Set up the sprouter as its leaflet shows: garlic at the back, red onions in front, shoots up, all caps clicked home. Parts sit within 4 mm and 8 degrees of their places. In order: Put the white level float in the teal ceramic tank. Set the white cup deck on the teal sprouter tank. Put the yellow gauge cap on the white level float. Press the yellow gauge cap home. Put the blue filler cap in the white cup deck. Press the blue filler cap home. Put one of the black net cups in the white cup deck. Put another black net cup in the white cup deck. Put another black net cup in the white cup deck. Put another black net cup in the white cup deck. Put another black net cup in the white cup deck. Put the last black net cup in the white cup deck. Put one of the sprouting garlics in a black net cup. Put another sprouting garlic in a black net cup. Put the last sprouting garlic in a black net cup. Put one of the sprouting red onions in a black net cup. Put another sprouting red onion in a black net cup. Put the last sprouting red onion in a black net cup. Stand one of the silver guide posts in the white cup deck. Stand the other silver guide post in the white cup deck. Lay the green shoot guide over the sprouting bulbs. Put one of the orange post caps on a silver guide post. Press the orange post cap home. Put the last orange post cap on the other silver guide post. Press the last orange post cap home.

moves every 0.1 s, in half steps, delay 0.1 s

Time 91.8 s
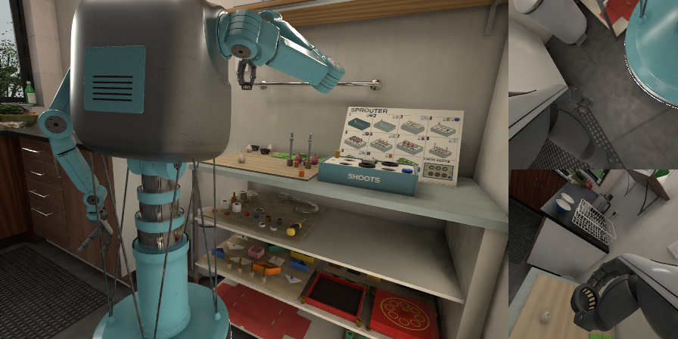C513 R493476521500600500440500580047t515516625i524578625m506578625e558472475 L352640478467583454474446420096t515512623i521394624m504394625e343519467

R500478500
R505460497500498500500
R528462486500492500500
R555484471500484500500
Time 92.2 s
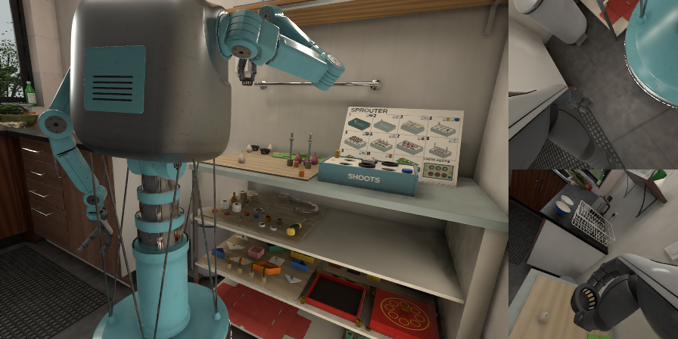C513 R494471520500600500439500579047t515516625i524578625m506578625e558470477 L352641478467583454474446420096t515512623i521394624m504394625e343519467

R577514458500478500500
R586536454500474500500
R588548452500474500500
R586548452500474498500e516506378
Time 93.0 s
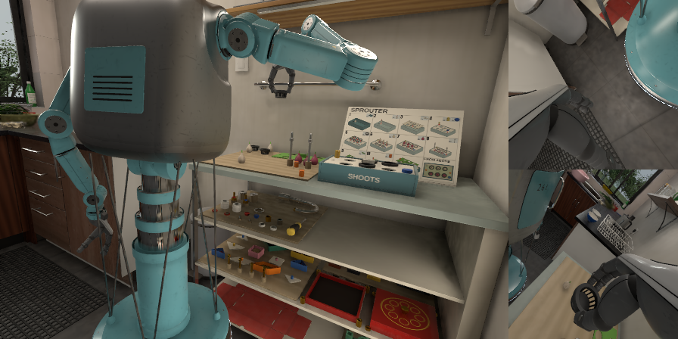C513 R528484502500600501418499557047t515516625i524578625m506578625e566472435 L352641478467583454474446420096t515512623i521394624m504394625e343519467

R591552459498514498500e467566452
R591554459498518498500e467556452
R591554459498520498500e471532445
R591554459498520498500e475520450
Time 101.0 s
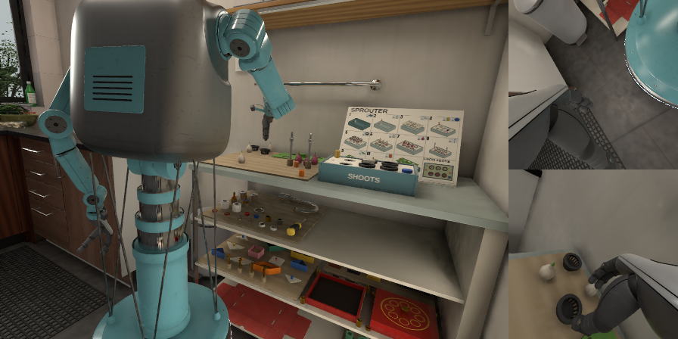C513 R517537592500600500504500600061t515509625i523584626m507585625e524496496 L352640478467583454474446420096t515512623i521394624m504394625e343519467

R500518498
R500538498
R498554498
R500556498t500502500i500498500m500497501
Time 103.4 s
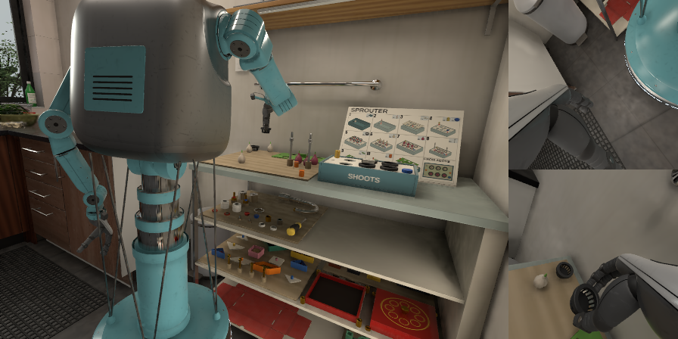C513 R517524591500600500504500600047t515513625i524575625m507575626e526492498 L352640478467583454474446420096t515512623i521394624m504394625e343519468

hold
hold
B500501504
B501503515
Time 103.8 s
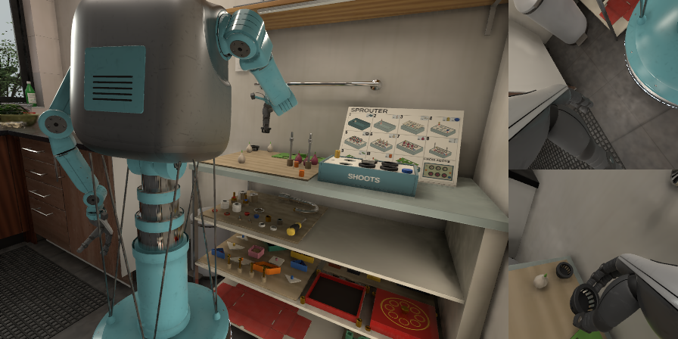C513 R517524591500600500504500600047t515513625i524575625m507575626e526492498 L352640478467583454474446420096t515512623i521394624m504394625e343519468

B503507531
B505511546
B505514557
B506516565
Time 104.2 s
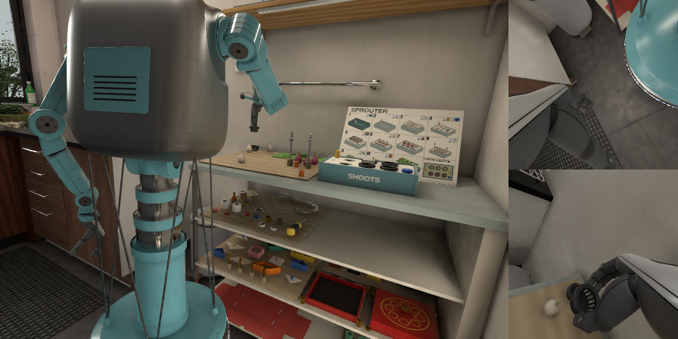C513 R498524602500600500493500600047t515513625i524575625m507575626e519492507 L346640472472583451483446418096t515512623i521394624m504394625e339519462

B506517569
B506517568
B505515562
B504512553
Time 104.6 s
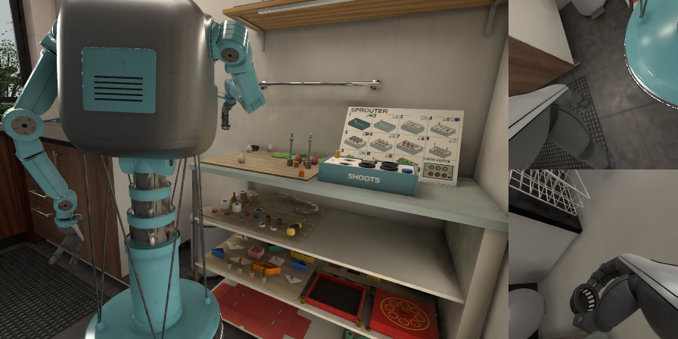C513 R458524617500600499473500596047t515513625i524575625m507575626e498492528 L336641459483583446500446416096t515512623i521394624m504394625e331519447

B503509541
B502506526
Rt502512499i500496500m500493498
hold
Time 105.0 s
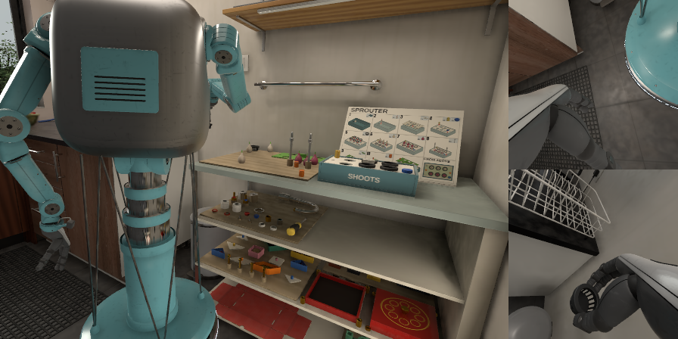C513 R436524621500600500463500593047t515513625i524575625m507575626e483492539 L332641451489583445509446417096t515512623i521394624m504394625e328519437

hold
hold
hold
R517498486500504500500
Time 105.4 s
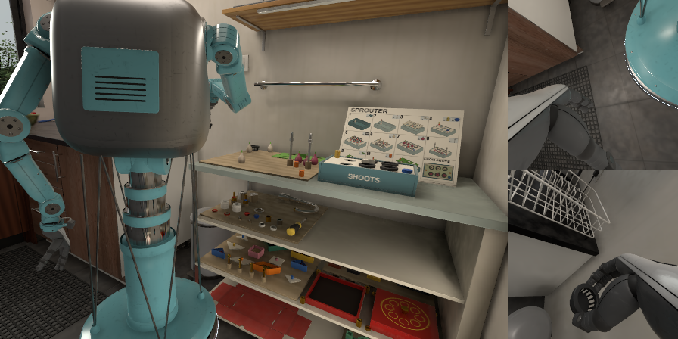C513 R437524621500600500463500593047t516513625i524576626m507575626e483492539 L332641451488583445509446417096t515512623i521394624m504394625e328519437

R539496471500510500500t499512498i499495499
R561494454500516500500
R573492441500520500500
R583492432498522500500
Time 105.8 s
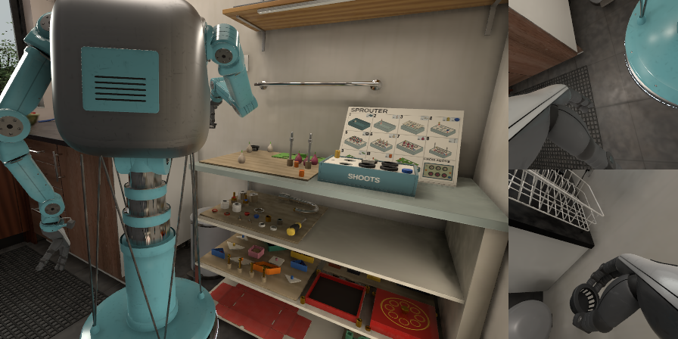C513 R446523614500600500471500596047t516513624i524575625m507575626e490497535 L332640451488583445509446417096t515512623i521394624m504394625e328519437

R587492429498524500500
R589490431498524498500
R591490431498524498500
R591490429498524500500
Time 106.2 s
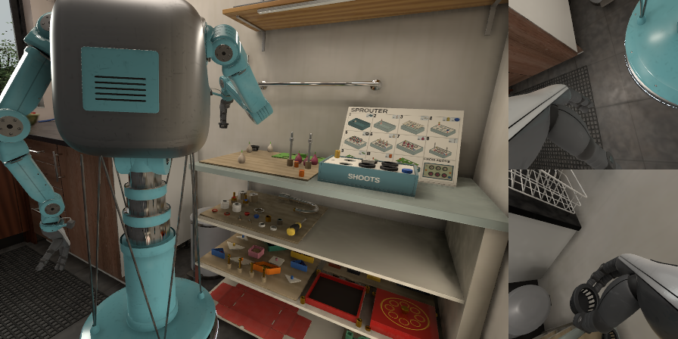C513 R464521600500600500487500599047t515513624i524575625m507575626e506502524 L332640451488583445509446417096t515512623i521394624m504394625e328519437

R591492429498524500500
R589492429498524498500
R589492429498524498500
R589490431498524498500
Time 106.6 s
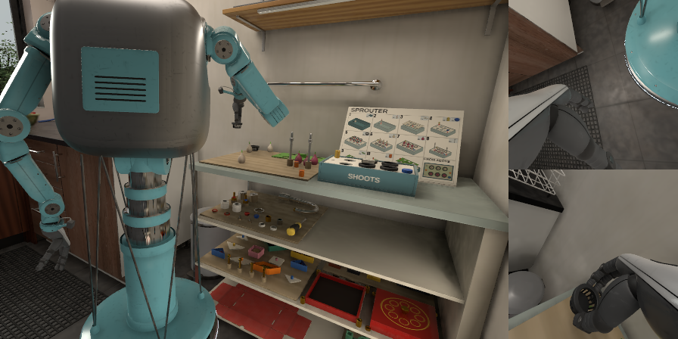C513 R483519585500600500505500600047t515513624i524575625m507575626e520503510 L332640451488583445509446417096t515512623i521394624m504394625e328519437

R591490431498524500500
R591490429500524500500
R591492429498524498500
R589492429498524498500
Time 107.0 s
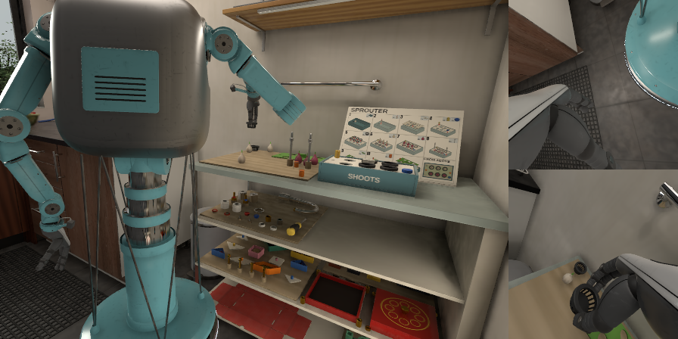C513 R501517570500600501522499598047t515513624i524575625m507575626e533500493 L332640451488583445509446417096t515512623i521394624m504394625e328519437

R589490431498524500500
R591490431498526500500
R591492429498526498500
R591492429500524498500
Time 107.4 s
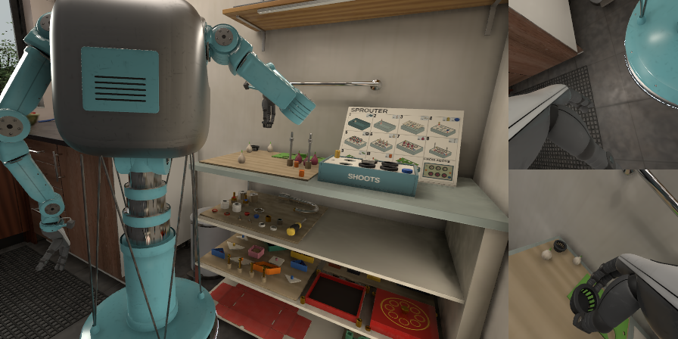C513 R520515555499600500538500592047t515513624i524575625m507575626e537498474 L332640451488583445509446417096t515512623i521394624m504394625e328519437

R593492428500524498500
R593492428498526498500
R591492429498526498500
R591492429498524500500
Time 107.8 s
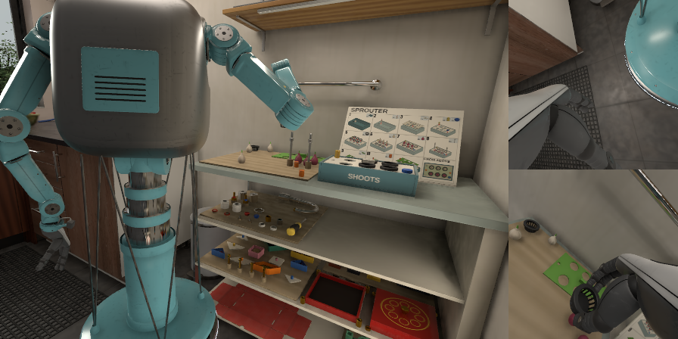C513 R539513540500600500554500584047t515513624i524575625m507575626e532502459 L332640451488583445509446417096t515512623i521394624m504394625e328519437

R593492428498524500500
R591492429500524498500
R591492429500526498500
R591492429498526498500
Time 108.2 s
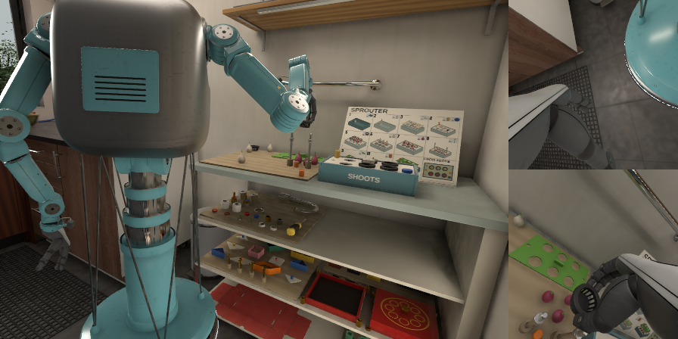C513 R557511525500600500567500574047t515513624i524575625m507575626e528503450 L332640451488583445509446417096t515512623i521394624m504394625e328519437

R589492429498524498500
R589492429500524500500
R589492429500524500500
R589502431500524498500
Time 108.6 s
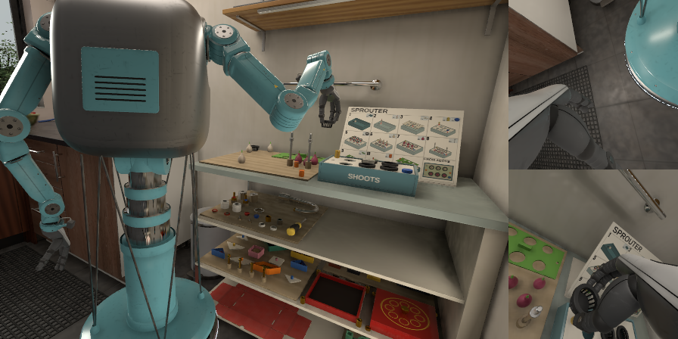C513 R576509510499600500579500561047t515513624i524575625m507575626e526502445 L332640451488583445509446417096t515512623i521394624m504394625e328519437

R584516434500522498500
R570548446500520498500
R551578460500514498500
R528594477500508498500
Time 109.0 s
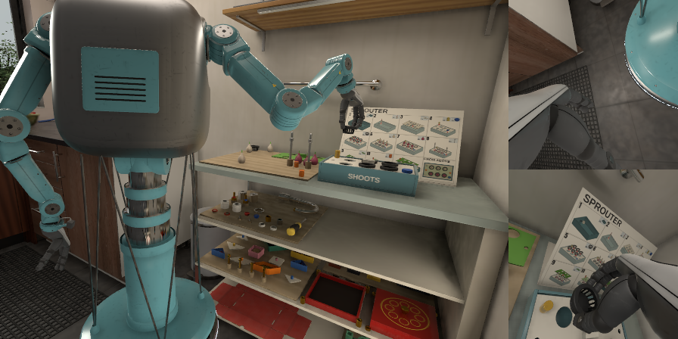C513 R592515498500600500587500548047t515513624i524575625m507575626e526501443 L332640451488583445509446417096t515512623i521394624m504394625e328519437

R510592492
R500574500
R498552502
R500528502
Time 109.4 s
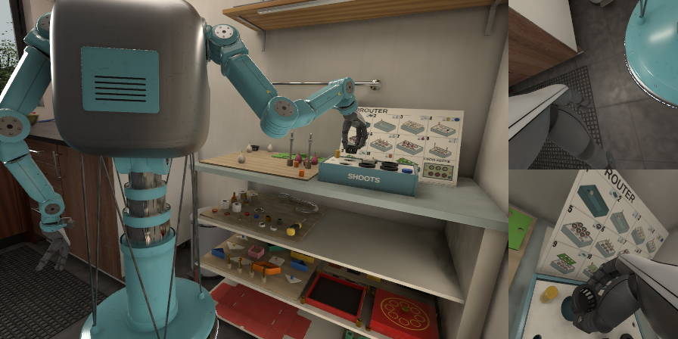C513 R595532496500600500589500546047t515513624i524575625m507575626e520507443 L332640451488583445509446417096t515512623i521394624m504394625e328519437

hold
hold
hold
R498508498
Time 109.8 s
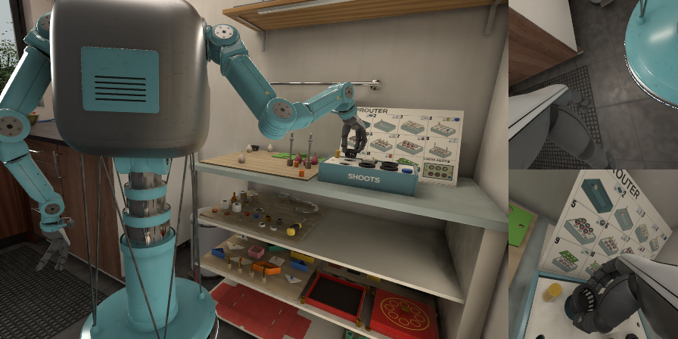C513 R595534496500600500589500547047t515513624i524575625m507575626e518508443 L332640451488583445509446417096t515512623i521394624m504394625e328519437

R497518497498500500500
R498522498
R498522500
R500522500
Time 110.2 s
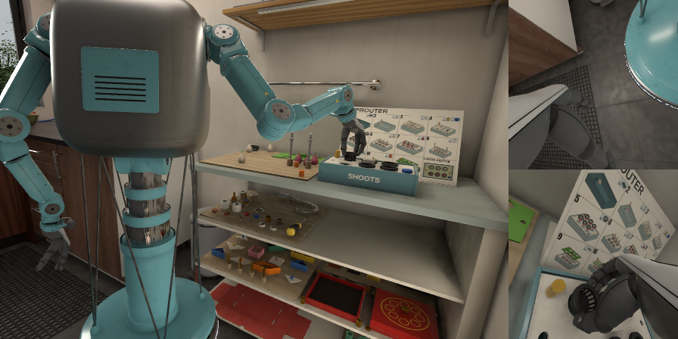C513 R594538496500600499589500546047t515513624i524575625m507575626e517508443 L332640451488583445509446417096t515512623i521394624m504394625e328519437

R500520500t500509499i500497499m500495498
R500514500t500503500i500499500m500498500
Rt500499500i500501500m500501500
Rt500499500i500501500m500501500
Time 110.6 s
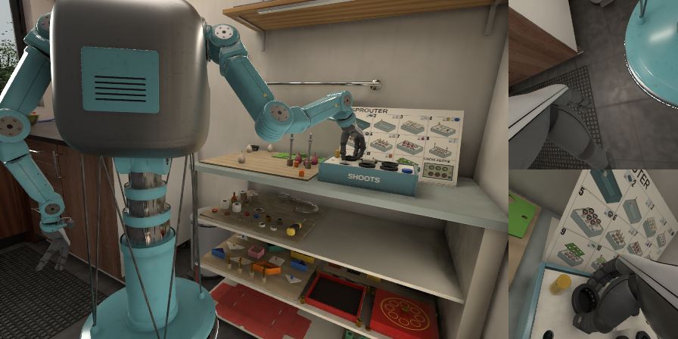C513 R594541495500600499589500546049t515512624i524576625m507576626e516510443 L332640451488583445509446417096t515512623i521394624m504394625e328519437

Rt500498500i500502500m500502500
Rt500498500i500503500m500502500
Rt500497500i500504500m500504500
Rt500499500i500504500m500504500
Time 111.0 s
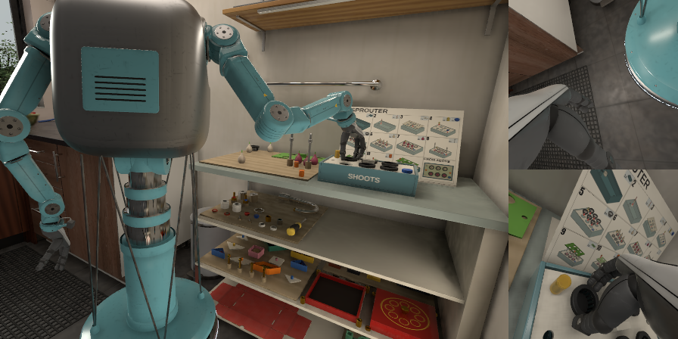C513 R594541495500600499589500546053t515510624i524579625m507578626e516510443 L332640451488583445509446417096t515512623i521394624m504394625e328519437

R500490500t500501500m500504500
R500468500t500502500
R498444502
R495426507
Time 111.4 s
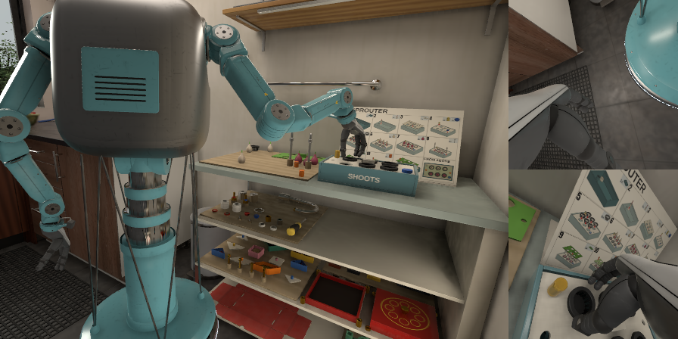C513 R594537496500600499589500547057t515510624i524582625m507582626e517509443 L332640451488583445509446417096t515512623i521394624m504394625e328519437

R487420515
R479422527
R467432546e529482512
R453448564e527488521
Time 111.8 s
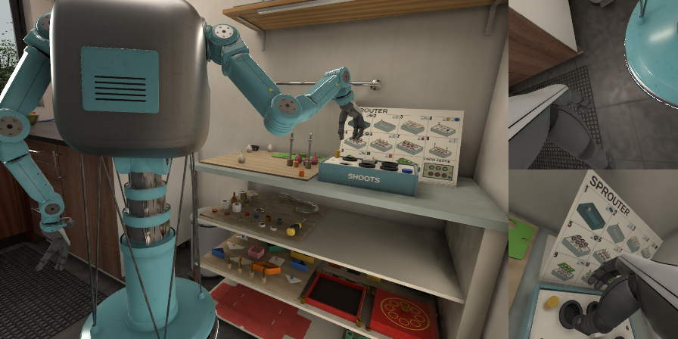C513 R591521500501600499589500546057t515511624i524582625m507582626e522505443 L332640451488583445509446417096t515512623i521394624m504394625e328519437

R441468577t500498500i500503500m500502500e521496530
R437488584e517502537
R436504588e515504540
R436510588
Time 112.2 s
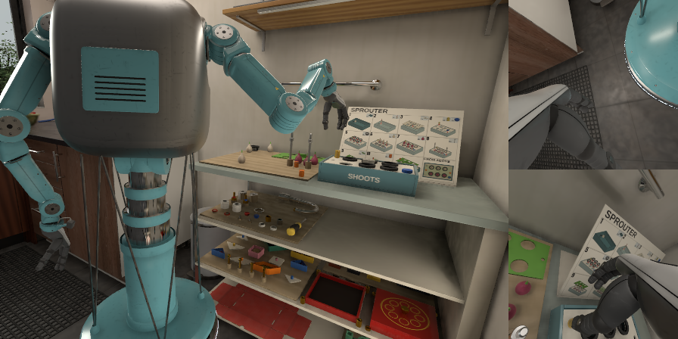C513 R579515516501600499589500546060t515509624i524584625m507584626e527504449 L332640451488583445509446417096t515512623i521394624m504394625e328519437

R436512588
R435512586
R433512587
R434512589
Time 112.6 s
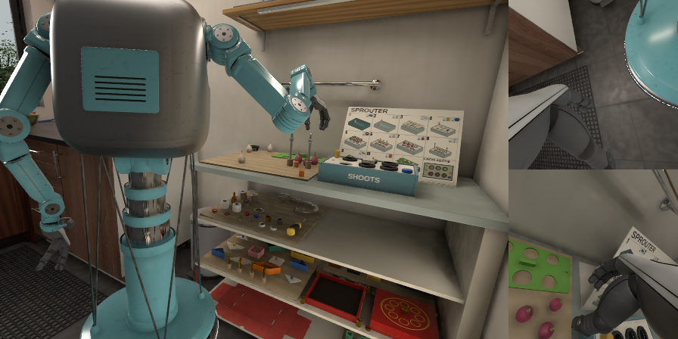C513 R565518535501600499589500546061t515509624i524585625m507584626e530504459 L332640451488583445509446417096t515512623i521394624m504394625e328519437

R436512588
R435512586502500502500
R435512586
R433512587
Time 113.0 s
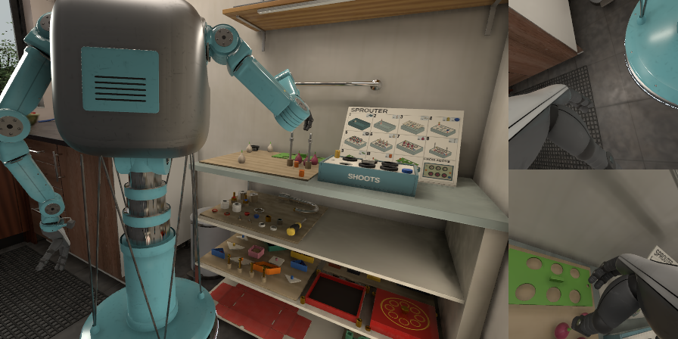C513 R551521553500600499589500546061t515509624i524585625m507584626e533504474 L332640451488583445509446417096t515512623i521394624m504394625e328519437

R436512588
R435512586
R433512587
R433512587
